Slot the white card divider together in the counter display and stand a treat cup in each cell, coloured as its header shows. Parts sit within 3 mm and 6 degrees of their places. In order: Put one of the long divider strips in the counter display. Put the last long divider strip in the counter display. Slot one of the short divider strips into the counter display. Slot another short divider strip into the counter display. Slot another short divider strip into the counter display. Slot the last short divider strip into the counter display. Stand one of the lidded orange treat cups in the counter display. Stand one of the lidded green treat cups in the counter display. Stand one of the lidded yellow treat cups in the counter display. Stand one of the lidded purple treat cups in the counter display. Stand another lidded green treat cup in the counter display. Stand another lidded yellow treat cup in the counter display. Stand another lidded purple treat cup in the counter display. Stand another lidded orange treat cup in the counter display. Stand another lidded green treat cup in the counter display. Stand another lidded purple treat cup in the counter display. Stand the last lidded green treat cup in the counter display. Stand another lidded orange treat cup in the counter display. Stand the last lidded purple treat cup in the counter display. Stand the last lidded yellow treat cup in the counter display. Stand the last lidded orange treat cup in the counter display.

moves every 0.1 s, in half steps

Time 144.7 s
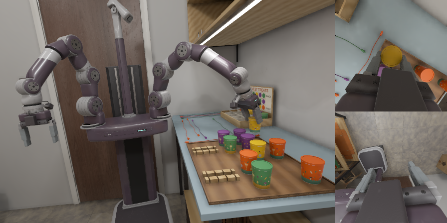C512 R364560420500600501401500484094e387457467 L596561447537592515537500407054e524474469

L514482573500494500500
L517494592500492500500
L519496604500492500500
L520498608502490500500
L518498610502490500500
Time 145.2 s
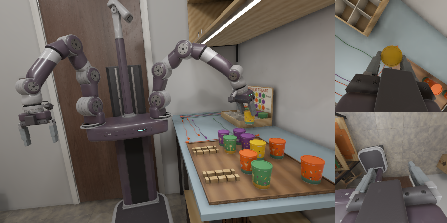C512 R364560420500600501401500484094e387457467 L601559471536592517544500410054e525471480

L518498609502490500500
L520498608502490500500
L520498608502492498500
L520498610502492498500
L518498610502490500500
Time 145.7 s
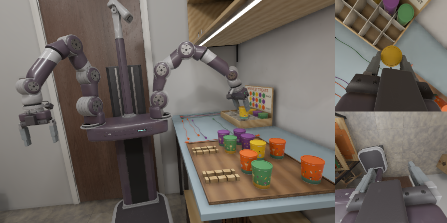C512 R364560420500600501401501484094e387457467 L606559500535592520550500414054e527471491

L518498609502490500500
L520498608502490500500
L520498608502492500500
L518498609502492500500
L518498609502490498500
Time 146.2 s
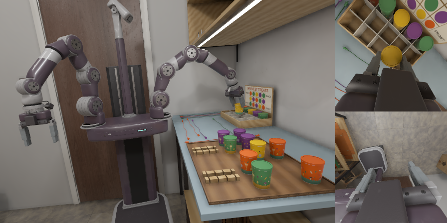C512 R364560421500600501401501484094e387457467 L611560526532592523557500418054e533474503

L520498608502490498500
L520498606502490500500
L520498606502490500500
L519498604502492500500
L520502596502494498500
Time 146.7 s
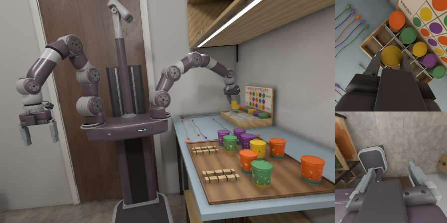C512 R364560421500600501401501484094e387457467 L617560557530592526564501423054e540483517

L520504582502494498500
L520506558
L516506534
L509504515
hold
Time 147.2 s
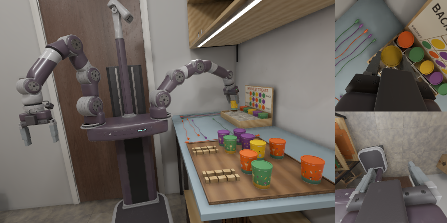C512 R364560421500600501401500484094e387457467 L622562571530592527566500425054e545492524

hold
hold
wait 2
L499498496
hold
L499498496
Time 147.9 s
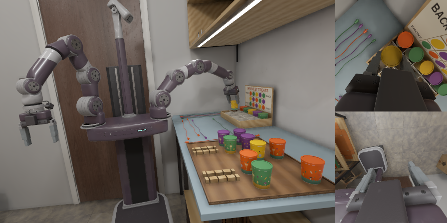C512 R364560421500600501401500484094e387457467 L622562571530591527566500425054e545492524

hold
hold
L502522500
L504544499498500500500
L504550499
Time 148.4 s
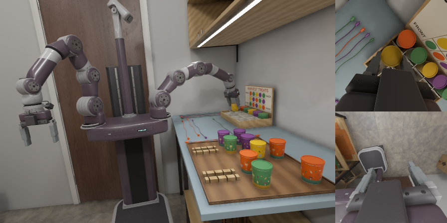C512 R364560421500600501401500484094e387457467 L623568571530592526566500425054e547494525

L502540502
L500524502
L498514500
L500508500
L500506500500500500505
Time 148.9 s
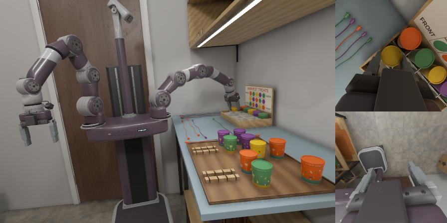C512 R364560421500600501401500484094e387457467 L623575571530592526566500425054e548498526

L500502498
hold
hold
L498498498
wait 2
L486470488
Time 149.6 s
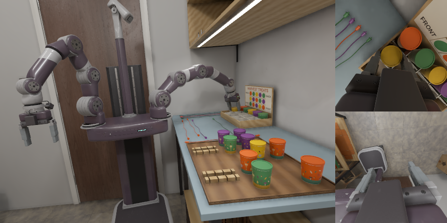C512 R364560421500600501401500484094e387457467 L623575571530592526566500425059e548499526

L474442476
L466436453502502498500
L465454433500506500500
L465474412500508502500
L465490400500510500500
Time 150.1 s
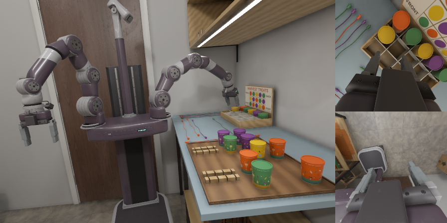C512 R364560421500600501401500484094e387457467 L614564554532591526563500422059e540483517

L464498394498512500500
L464498392498512500505
L464498392498510502500
L464500392498510502500
L464500392498512500500
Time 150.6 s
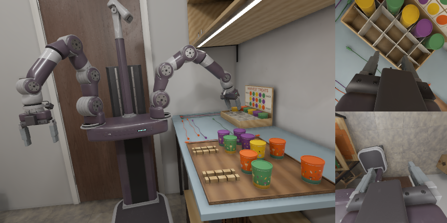C512 R364560421500600501401500484094e387457467 L605564527534592522554500416064e530473504

L464500392500512500500
L464498392500512500500
L464500392498512500500
L464500394498512502500
L464500394498510502500
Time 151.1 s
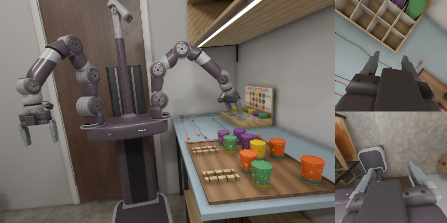C512 R364560421500600501401500484094e387457467 L596564499536591519545501411064e521469492

L464500392498510500500
L464500392498512500500
L464500392498512500500
L464502392498512500500
L464502392498512500500
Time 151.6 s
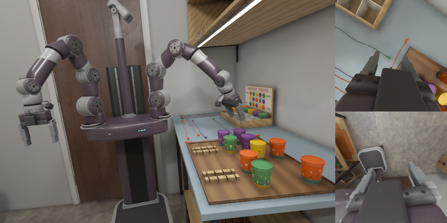C512 R364560420500600501401500484094e387457467 L587564471538591516536501407064e515468483

L462500395498512502500
L462500395498512502500
L465502398498510500500
L470508414498506500500
L477512437
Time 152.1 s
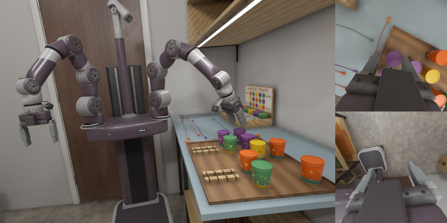C512 R364560420500600501401500484094e387457467 L578565446539591513529501404064e513470473

L488510465
L496504488498502500500
hold
hold
L500498500498500500500
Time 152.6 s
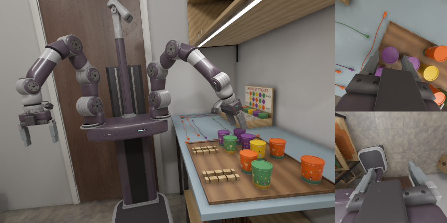C512 R364560420500600501401500484094e387457467 L577567443539591512528501404064e513471471

L500498500
L498508502
L496526503
L496536503
L498534500
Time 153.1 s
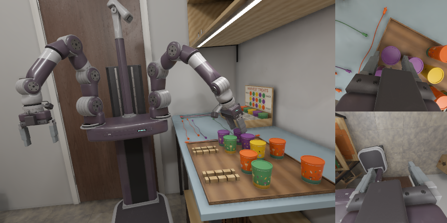C512 R364560420500600501401500484094e387457467 L577572443538592512528500404064e515473470

L498524500
L498514500
L500504502500500500487
L500498502
hold
